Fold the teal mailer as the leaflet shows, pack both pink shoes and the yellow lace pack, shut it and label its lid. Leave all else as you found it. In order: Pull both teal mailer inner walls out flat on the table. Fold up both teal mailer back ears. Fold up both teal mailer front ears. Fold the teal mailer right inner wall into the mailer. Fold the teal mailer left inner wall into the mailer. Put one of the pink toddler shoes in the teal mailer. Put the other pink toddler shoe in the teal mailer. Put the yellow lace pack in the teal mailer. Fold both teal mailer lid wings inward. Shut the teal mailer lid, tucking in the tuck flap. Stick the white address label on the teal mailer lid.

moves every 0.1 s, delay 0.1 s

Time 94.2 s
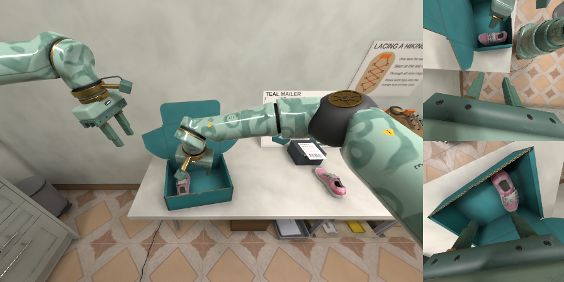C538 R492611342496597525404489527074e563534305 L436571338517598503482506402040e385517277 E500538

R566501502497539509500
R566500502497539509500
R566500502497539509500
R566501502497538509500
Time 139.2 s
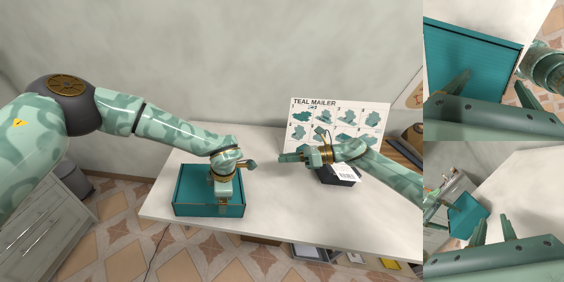C538 R572605353416542535553543573030e626571261 L508618321500600509500509400097e445528304 E500538

R558484478483520515500
R558490477482521516500
R558497478481522517500
R558504478480522517500 L500504499497500500500
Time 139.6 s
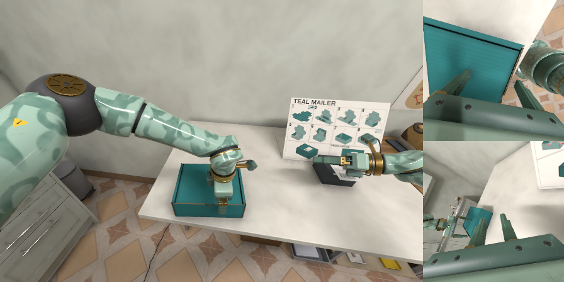C538 R597600344421535550557571541030e635562245 L508618321500600510500510400097e445528304 E500538

R558509478480523517500
R557511478480523517500
R557511478480523517500
R557512478480523517500
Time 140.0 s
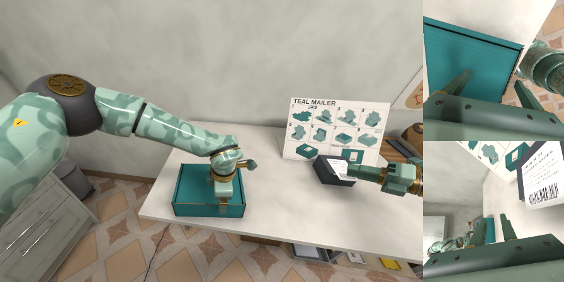C538 R622603334433534566543590499030e637552236 L508618321500600509500509400097e445528304 E500538

R553511480482522515500
R534507487488514510500
hold
R501501501
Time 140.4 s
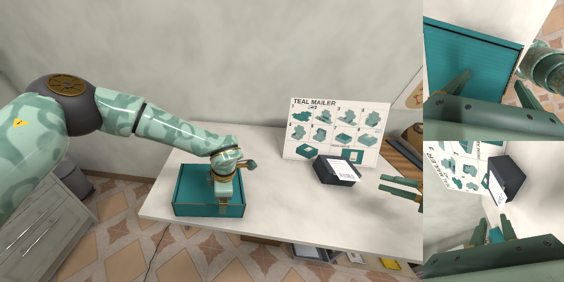C538 R640607327444537574522593470030e638549234 L508618321500600509500509400097e445528304 E500538

hold
hold
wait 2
R499501501
hold
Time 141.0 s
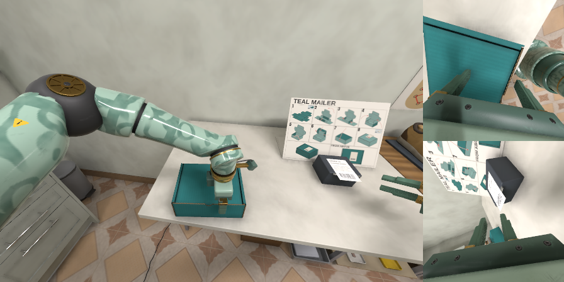C538 R640607327444537574522593470030e638549234 L508618321500600509500509400097e445528304 E500538

R499500501
hold
R500500501
hold
R498508504501500501500 L500492499
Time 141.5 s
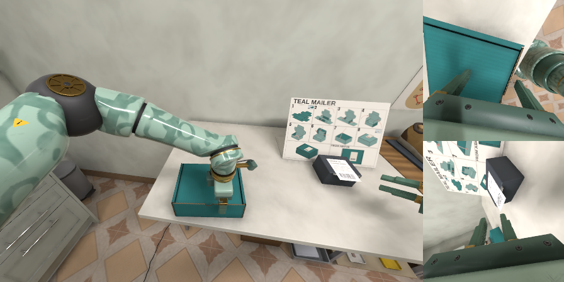C538 R639607328444537574523593470030e638549234 L508618321500600509500509400097e445528304 E500538

R495522509504500503500 L500470499
R494529513506500504500e493536515 L492458504499492499500
R493528513506500504500 L478463510500478498500
R490518515504500503500 L466474516499466497500
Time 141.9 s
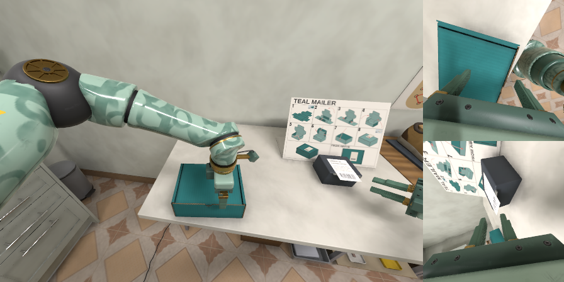C538 R637616331442530576518595476030e635562239 L505606322500600508508508401097e439520302 E500538

R488511516 L461481520499460497500
R488504517 L461486522500457497460
R488502516 L463490522501456497460
R491501512500501499470 L466492524501456497460
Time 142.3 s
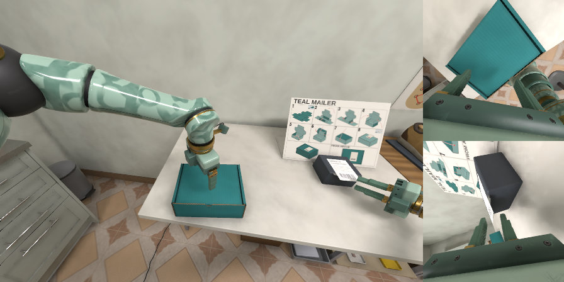C538 R633620338441527576516596478030e633568244 L490599331501600508563506423064e425517299 E500538

R495500506 L470495526500457496480
R498499501500500500500 L472497527500457496500
L473498527501457497500
L479498521501466498500
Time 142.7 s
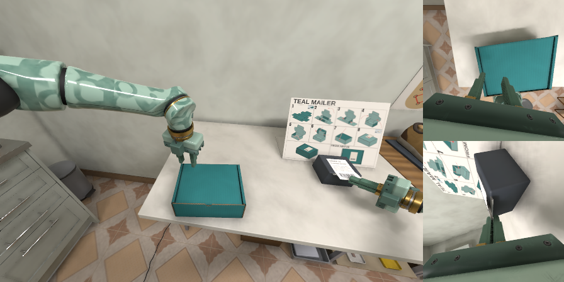C538 R631620341442527577516596478003e633568244 L477597342500600509597502477036e419519299 E500538

L489499510501483499500
hold
hold
R500503500
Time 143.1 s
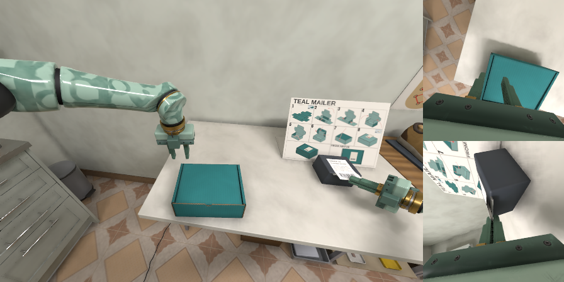C538 R631619341442526577516597480001e633569244 L473596346500599511600500500036e418519299 E500538

hold
hold
hold
hold
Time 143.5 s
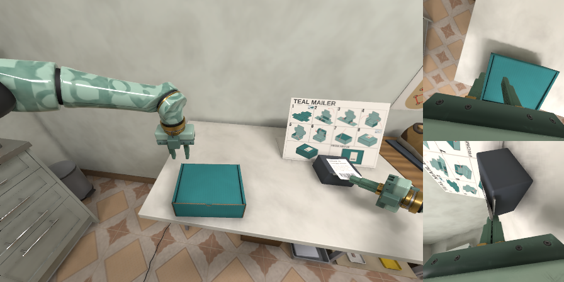C538 R631619341441526577516597480001e633569245 L473596346500599511600501500036e418519299 E500538

L501500501
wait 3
R500489500499500500500
R500473499500500501500
R500459499502500502500
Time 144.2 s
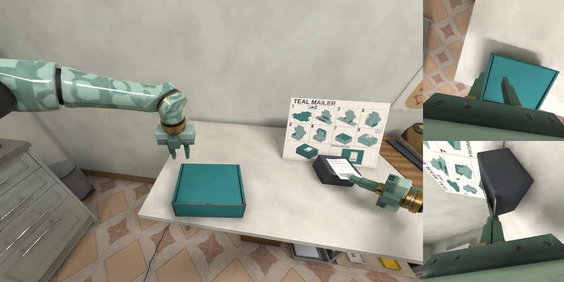C538 R631616341441525577515597480000e634565242 L473597346499599511600501500036e418519298 E500538

R495455498503500502500
R479463497
R461475495501499501500
R446488493501498501500
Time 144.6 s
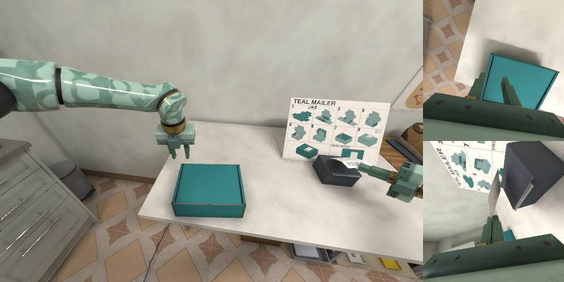C538 R625600340441522578513598483000e637553236 L473597346499599511600501500036e418519299 E500538

R436496492501497501500
R432500491500497500500
R432501491
R432501491500498500500
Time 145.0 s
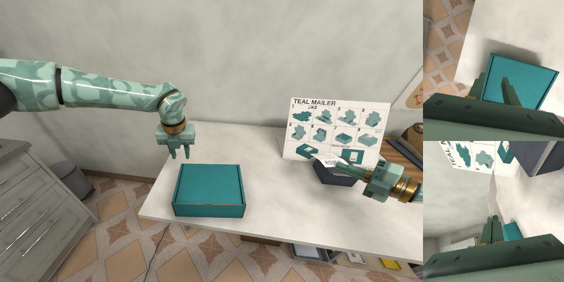C538 R598598337439521576513598484000e638549234 L473597346499599511600501500036e418519298 E500538

R431501491500497500500
R432500492500497500500
R433500492
R436501492500498500500
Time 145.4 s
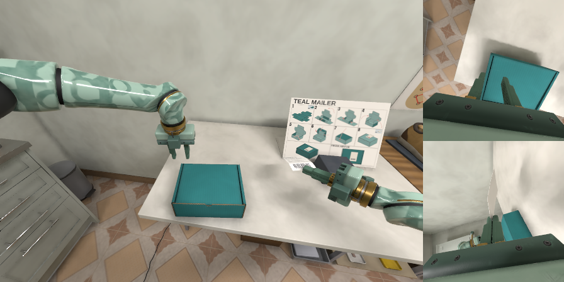C538 R569599334436521574514598484000e636560237 L473597346499599511600501500036e418519298 E500538

R442501491500497500500e476575493
R444500491e463582492
R439500491500498500500e451580498
R435500493e442571506
